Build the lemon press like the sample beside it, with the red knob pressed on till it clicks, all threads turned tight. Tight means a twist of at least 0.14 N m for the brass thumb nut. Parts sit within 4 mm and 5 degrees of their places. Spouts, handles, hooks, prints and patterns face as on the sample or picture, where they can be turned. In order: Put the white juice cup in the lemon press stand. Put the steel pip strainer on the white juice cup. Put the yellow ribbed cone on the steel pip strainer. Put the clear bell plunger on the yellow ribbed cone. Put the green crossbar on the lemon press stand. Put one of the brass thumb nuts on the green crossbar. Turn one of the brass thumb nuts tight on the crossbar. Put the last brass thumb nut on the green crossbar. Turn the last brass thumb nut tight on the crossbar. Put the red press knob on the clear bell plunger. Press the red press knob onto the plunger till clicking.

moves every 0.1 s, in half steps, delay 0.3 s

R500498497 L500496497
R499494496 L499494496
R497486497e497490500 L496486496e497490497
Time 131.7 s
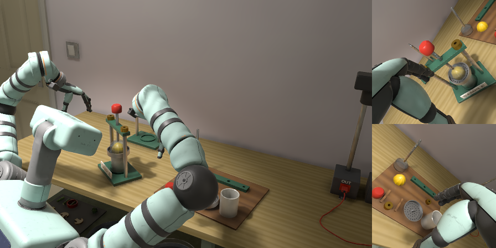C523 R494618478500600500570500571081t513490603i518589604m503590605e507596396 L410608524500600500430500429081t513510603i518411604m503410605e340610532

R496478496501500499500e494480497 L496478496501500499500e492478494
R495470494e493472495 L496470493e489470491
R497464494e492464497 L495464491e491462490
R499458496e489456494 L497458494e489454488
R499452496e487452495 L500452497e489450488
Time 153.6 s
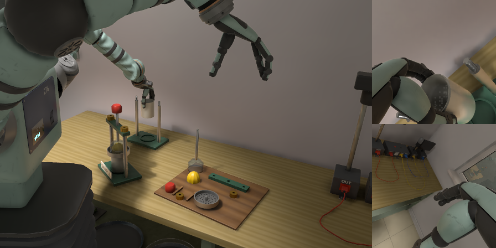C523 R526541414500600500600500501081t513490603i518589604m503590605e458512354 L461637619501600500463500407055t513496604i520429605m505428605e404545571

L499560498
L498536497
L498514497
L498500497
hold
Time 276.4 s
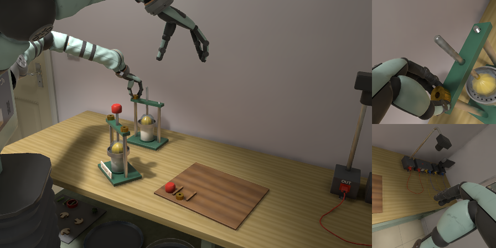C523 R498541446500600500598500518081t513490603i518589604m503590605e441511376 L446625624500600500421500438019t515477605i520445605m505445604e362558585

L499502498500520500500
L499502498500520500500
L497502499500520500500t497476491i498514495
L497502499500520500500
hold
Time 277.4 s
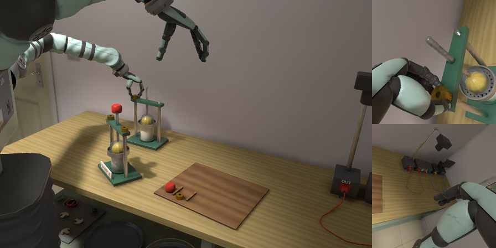C523 R498541446500600500598500518081t513490603i518589604m503590605e441511376 L446625624500600500407500462019t517477605i520445605m505446605e361560585

hold
hold
L499496498500500500500t493475490
hold
hold
hold
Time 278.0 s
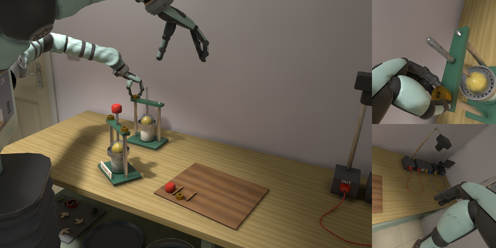C523 R498541446500600500598500518081t513490603i518589604m503590605e441511376 L446625624500600499408500462019t516477605i520445605m505446605e361560585

Lt496482494i498510497m500506497
Lt498495499i500503499m500502499
Lt500501500i500499500m500499500
Lt500501500i500499500m500498500
Lt499501500i500498500m500498500
Lt499501500i500497500m500497500
Lt498505500i500494500m500494501
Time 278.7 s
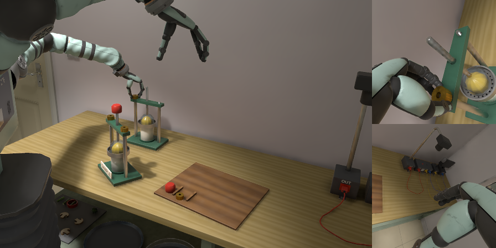C523 R498541446500600500598500518081t513490603i518589604m503590605e441511376 L446625625500600499408500462023t516480605i521444606m505445605e361560585

L498496496t497505499
hold
Lt498501500m501498500
Lt499499500
hold
hold
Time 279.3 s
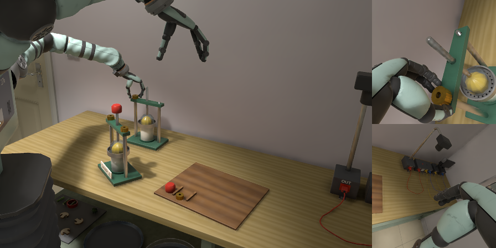C523 R498541446500600500598500518081t513490603i518589604m503590605e441511376 L446625624500600499408500462035t513485604i521437606m505438605e361560585

R498496496 L496498497500502500500i499500500
R496484497e499488503 L496490497e498506501
R496470497e497470504 L498472496500502500500e494500501
R495462496e496460502 L498462496e494492501
R497468495e501466502 L496468497e496496500
R500482496e502482504 L496482497e497508499
R501496497 Le497514499
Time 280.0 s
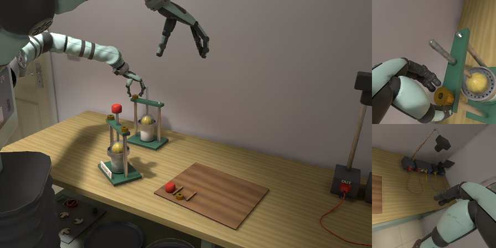C523 R498537446500600500598500518081t513490603i518589604m503590605e440506376 L446621624500600499407500463034t513484604i520437606m506438605e360559585

hold
hold
hold
L512472501t500501500i500499500m500499500
L527448504502498499500
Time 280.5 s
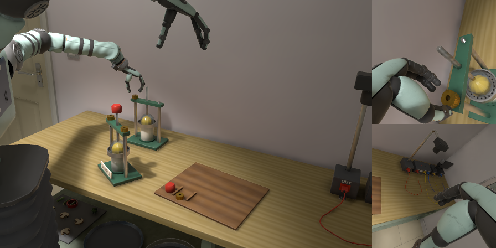C523 R498534446500600500598500518081t513490603i518589604m503590605e441504376 L446619625500600499407500463034t513484604i520437606m506438605e359560585

L546434498503494501500
L564430488501492502500
L574436474500492500500
L577448456500492500500
L575462441502490499500
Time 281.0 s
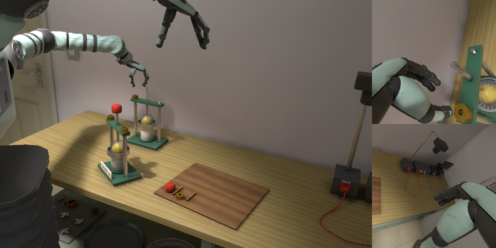C523 R498534446500600500598500518081t513490603i518589604m503590605e440504376 L454608625500600500408500461036t513485604i520436606m506437605e368560585

L571476430502490499500
L566488421502490499500
L562498417501490497500
L557506417499490498500
L554514414500490500500
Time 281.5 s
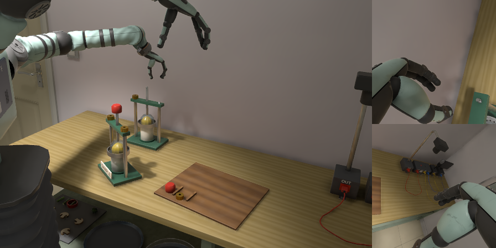C523 R498534446500600500598500518081t513490603i518589604m503590605e440503376 L473599613499600500411499454036t513485604i520436606m506437605e381561583

L552520411500490500500
L547524411500490500500
L545528410500492500500
L540532410499492498500
L536534410499490498500
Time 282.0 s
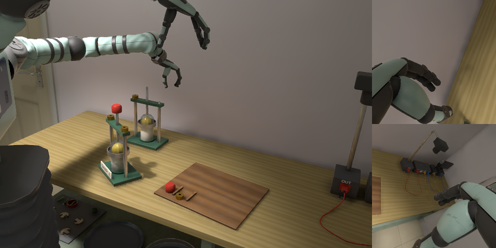C523 R498534446500600500598500518081t513490603i518589604m503590605e440503376 L489602590499600500417500445036t513485604i520436606m506437605e396566578

L534536411502490499500
L531540410502492499500
L527546411500492500500
L525548412500492500500
L523548412500492500500
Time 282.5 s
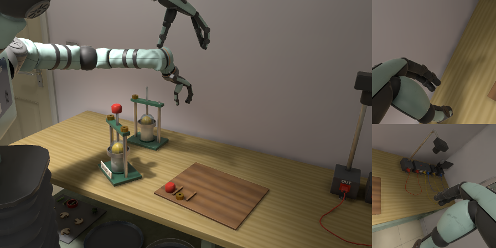C523 R498534446500600500598500518081t513490603i518589604m503590605e440503376 L502613564500600501422500437036t513485604i520436606m506437605e412574565

L518552415500492500500e538524443
L514556415499492498500
L509556416499492498500
L504560418500492500500
L499564423502492499500
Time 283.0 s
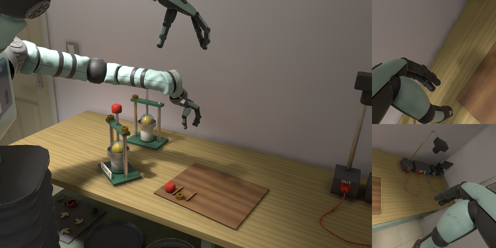C523 R498534446500600500598500518081t513490603i518589604m503590605e440503376 L509628540499600500428500431036t513485604i520436606m506437605e423582550

L495566423502492499500
L486570428500492500500
L478572434500494500500
L470574444499494498500
L465570453499494498500e493530461
